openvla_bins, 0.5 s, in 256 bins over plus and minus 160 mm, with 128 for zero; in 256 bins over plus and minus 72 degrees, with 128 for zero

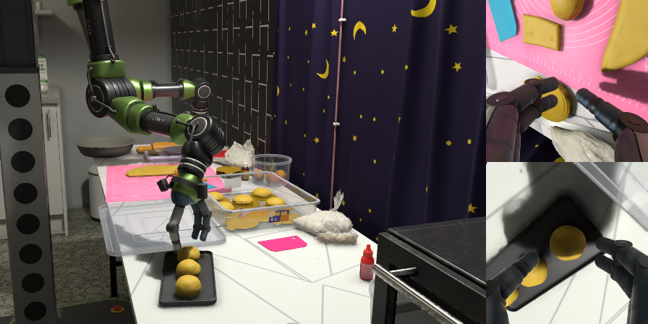R -120 172 1130, -1 97 22, 48 -19 86, 65, tips 0 -42 146, 12 41 147, -12 40 146. L -147 -45 1953, 16 96 -21, -36 26 90, 20, tips 0 19 145, 12 -18 146, -12 -18 146. Base. Camera 1232, 1 -97 -22

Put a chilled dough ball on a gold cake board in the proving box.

127 148 132 128 128 128 132 128 128 128 128 128 128 128 128 128 128 128 128 128 128 128 41 128 128 128 128 128 128 128 128 128 128 128 128
